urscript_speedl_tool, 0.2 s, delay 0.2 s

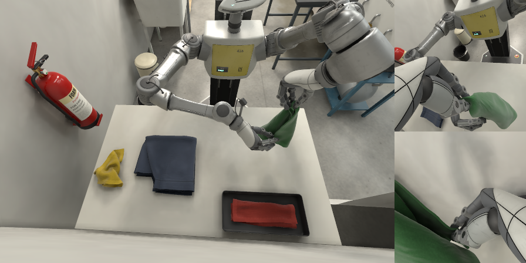R 274 668 328, 92 38 6, 7 0 -100, 0, tips 17 40 135, 26 55 136, 6 55 136, -11 51 132. L 283 482 367, 12 98 -14, 65 -18 -73, 0, tips 16 -38 135, 25 -54 136, 7 -54 137, -12 -51 131. Base. Camera 919, -4 87 49, 100 4 0

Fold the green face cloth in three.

speedl(in_tool([-0.011, 0.009, -0.043, 0.15, -0.14, -0.21]), a=5) # right
rq_move(255) # right
set_thumb([0.000, 0.000, 0.000]) # right
set_index([0.000, 0.000, 0.000]) # right
set_middle([0.000, 0.000, 0.000]) # right
set_ring([0.000, 0.000, 0.000]) # right
speedl(in_tool([0.003, -0.026, 0.001, 0.01, -0.01, 0.05]), a=5) # left
rq_move(255) # left
set_thumb([0.000, 0.000, 0.000]) # left
set_index([0.000, 0.000, 0.000]) # left
set_middle([0.000, 0.000, 0.000]) # left
set_ring([0.000, 0.000, 0.000]) # left
set_base([0.000, 0.000, 0.00])
